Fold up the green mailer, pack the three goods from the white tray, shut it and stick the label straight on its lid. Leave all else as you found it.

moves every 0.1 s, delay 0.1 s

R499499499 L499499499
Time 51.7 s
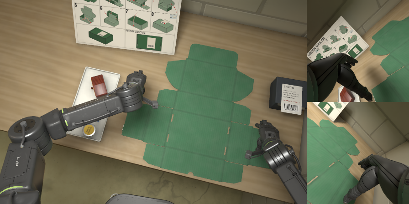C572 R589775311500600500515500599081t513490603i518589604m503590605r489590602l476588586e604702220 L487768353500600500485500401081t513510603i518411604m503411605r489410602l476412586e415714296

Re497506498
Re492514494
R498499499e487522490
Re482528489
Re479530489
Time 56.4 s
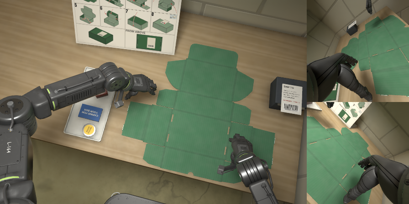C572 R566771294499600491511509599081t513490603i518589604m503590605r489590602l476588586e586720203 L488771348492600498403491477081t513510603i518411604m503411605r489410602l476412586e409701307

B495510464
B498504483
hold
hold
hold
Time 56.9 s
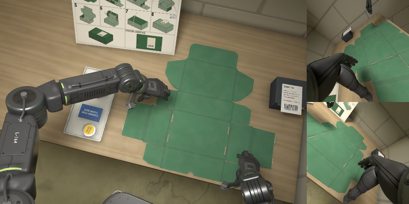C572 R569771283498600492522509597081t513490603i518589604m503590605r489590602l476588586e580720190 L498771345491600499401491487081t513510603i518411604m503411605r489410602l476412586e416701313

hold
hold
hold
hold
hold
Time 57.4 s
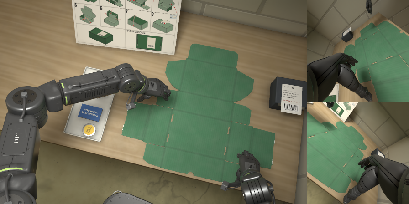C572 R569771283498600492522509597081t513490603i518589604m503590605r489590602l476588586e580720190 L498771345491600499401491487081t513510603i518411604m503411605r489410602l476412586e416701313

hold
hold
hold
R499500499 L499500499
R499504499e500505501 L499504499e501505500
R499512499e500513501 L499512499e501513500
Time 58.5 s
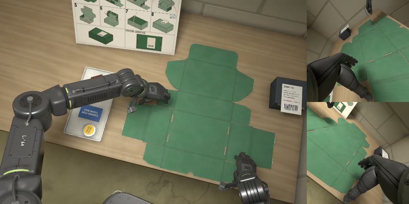C572 R569781283498600492522509597081t513490603i518589604m503590605r489590602l476588586e579728190 L498781345491600499401491487081t513510603i518411604m503411605r489410602l476412586e416710313

R500523499e501526501 L499523499e500525500
R499518499e502524501 L499518499e499523501
hold
hold
hold
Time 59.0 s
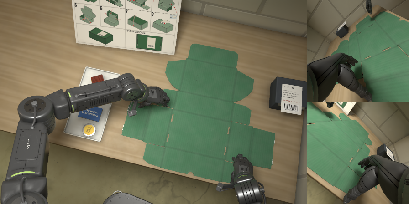C572 R569789283498600492522509597081t513490603i518589604m503590605r489590602l476588586e580738190 L498789345491600499401491487081t513510603i518411604m503411605r489410602l476412586e416719313

hold
hold
R499510500 L499509500
R499519500 L499519501
R498527501 L498527501
R498527500 L498528501
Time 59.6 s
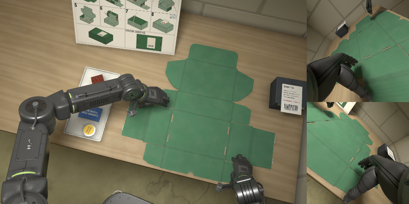C572 R569792283498600492522509597081t513490603i518589604m503590605r489590602l476588586e579739190 L498791345492600499401491487081t513510603i518411604m503411605r489410602l476412586e416721313

R498522500 L499522500
R499515499 L499515499
R499510499 L499510500
R499508498 L499508498
R496505491 L495505491
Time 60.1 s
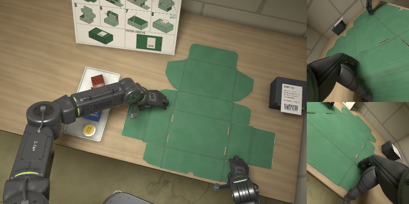C572 R569801284498600491522509597081t513490603i518589604m503590605r489590602l476588586e576742191 L498800346492600498401491487081t513510603i518411604m503411605r489410602l476412586e420725311

R492504483 L492503482
R490504477 L489503477
R489503476m501494502 L489502475
R491502477498498500500m501492502 L488502473499499501500m503503501
R494501480498496500500m501492502 L487502472499497501500m503504502e481498497
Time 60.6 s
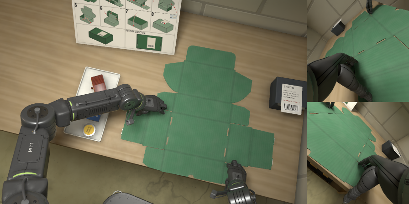C572 R566802278498600493522507597081t513490603i518589604m503595604r489590602l476588586e575741185 L495801340493600500401493487081t513510603i518411604m501407604r489410602l476412586e414726309

R497501484498495501500m501491502 L487502471499496501500m504505502
R499502487499494501500m501491502 L486502471499495501500m504506502
R501502490499493501500m501491502 L487502471499494502500m505508502
R503502493499492500500m502491502 L487502471499493502500
R505502497498491500500 L488502473499492502500m505509502
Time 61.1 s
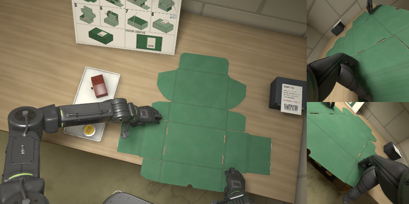C572 R565801272499600493515507599081t513490603i518589604m503592604r489590602l476588586e577737181 L490801329493600499402493480081t513510603i518411604m501407605r489410602l476412586e405726307

R507502501498490500500m502492502 L489502474499491501500
R509502505498490501500m501494502 L490502476499490501500m504508501
R510503508498490501500 L492502478499490501500m503509501
R512503511498489500500m500500502 L493502479499489502500
R513503512498489500500m499504501 L494502481499490502500
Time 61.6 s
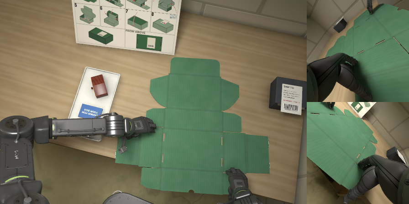C572 R568801273500600493501507600081t513489603i518589604m506582606r489590602l476588586e583733183 L486801319493600498406493467081t513510603i518411604m506412605r489410602l476412586e399729301

R511503509m499508501 L496502486499492501500
Rm498512500 L498502493499496501500m500503501
R503504501499499500500m498514499
R502504500m497516499 Lm500502501
Rm497517498 Lm499501501
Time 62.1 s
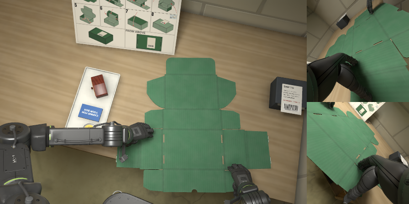C572 R571801276501600493491507599081t513489603i518589604m506580606r489590602l476588586e586731187 L485801314493600497410493458081t513511603i518411604m506414605r489410602l476412586e396732298

Rm496517498 Lm499500501
Rm496516497 Lm498499501
hold
Lm498498501
Rm500508498 Lm498497501
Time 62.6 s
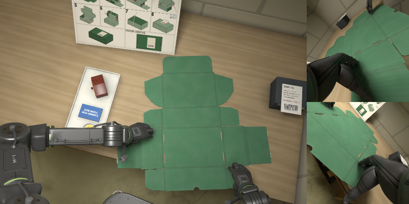C572 R572801276501600493491507599081t513489603i518589604m502592605r489590602l476588586e586731187 L485801314493600497410493458081t513511603i518411604m504414606r489410602l476412586e396732298

Rm501506499 Lm498497500
R499494500500500500500t500505501i500494501m502493500r500495500l500496502 L500497500498501501500t500495501i500505501m499503499r500505500l500503502
R499481500504498500500t500511501i500489501m502485501r500489500l500492504 L500485502497504500500m500502499
R498474501510496499500t500512501i500488501m502484501r500488500l500492504 L503479507496509499500t500495501r500505500l500503502
R496475500516495499500t500513500i500488500m501487500r500488500l500494503 L508482514494515497500t500493501i500503501
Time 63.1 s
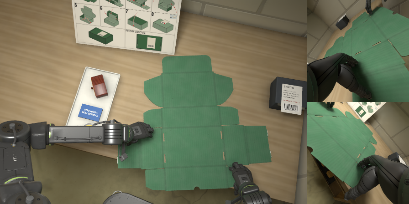C572 R572798277501600495490505599073t513497604i518581605m503584605r490582602l476582589e586730187 L485799315493600495409492460078t513506604i518416605m503416605r490414602l476415587e396731298

R495481500520494498500t500512500i500488500m500488500r500488500l501493503 L514490522493518495500t500499500i500501500m500501500
R494485502522493498500t500512500i500489500m500488500r500488500l501490502 L520495532492520494500
R493487505523493498500t500512500i500489500m500488500r500488500l500489501 L524496540493519494500
R492488507523493498500t500504500i500495500m500490500r500495500l500489500 L526497543493520494500i500499500
R491489507523493498500t500503500i500495500m500495500r500495500l500497499 L526497540493520494500
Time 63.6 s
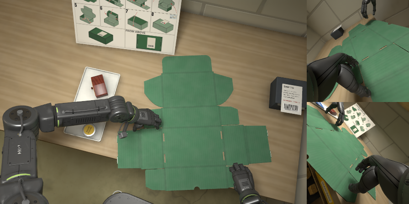C572 R570790279503597525481476595038t513515605i518564605m503566605r490564602l477568592e586725179 L492795326497599486401495487075t513504604i518417605m503416605r490416602l476416588e404724307

R490490506523493497500t500503500m500496500l500496500 L524497533492520494500
R490492505523493497500i500497500m500499500 L520502524493518494500
R489494505523493498500t501514497i500492498m500496499 L515512514495514495500
R488495504523493498500t500502500i500499500m500499500 L510520506497510497500
R486498502523494499500t500498500i500502500 L505524501
